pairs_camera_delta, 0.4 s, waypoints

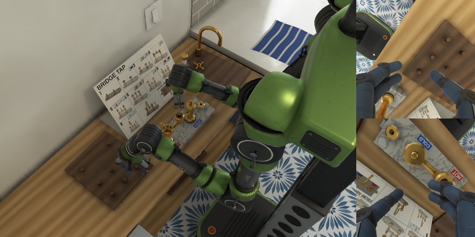R -3 -81 1361, 1 56 83, 15 82 -56, 40, tips 0 -29 145, 12 28 146, -12 28 147. L -163 185 1192, 0 56 83, -100 -7 5, 46, tips 0 32 145, 12 -31 147, -12 -30 146. Base. Camera 1262, 0 -56 -83

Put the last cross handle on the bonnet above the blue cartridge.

R: position x=+49 y=-98 z=+111 rotation rx=+0.1 ry=+1.1 rz=+2.3 thumb thumb_x=+0 thumb_y=+0 thumb_z=+0 index index_x=+0 index_y=-1 index_z=+0 middle middle_x=+0 middle_y=-1 middle_z=+0 | L: position x=+0 y=+0 z=+0 grip=+1 thumb thumb_x=+0 thumb_y=+0 thumb_z=+0 index index_x=+0 index_y=+0 index_z=+0 middle middle_x=+0 middle_y=-1 middle_z=+0
